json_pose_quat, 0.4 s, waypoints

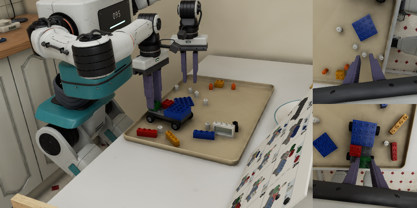R 309 -95 817, 0 0 -100, -20 -98 0, 30. L 356 131 812, 0 0 -100, -98 -20 0, 26. Base. Camera 744 -976 1310, -39 80 -45, 91 40 -7
{"right": {"position": [0.309, -0.095, 0.817], "rotation": [0.001, 0.995, -0.099, 0.000], "gripper": 0.030}, "left": {"position": [0.356, 0.131, 0.812], "rotation": [0.001, 0.773, -0.634, 0.000], "gripper": 0.026}, "base": [0.000, 0.000, 0.000]}

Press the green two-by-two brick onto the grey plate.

{"right": {"position": [0.310, -0.095, 0.812], "gripper": 0.018}}
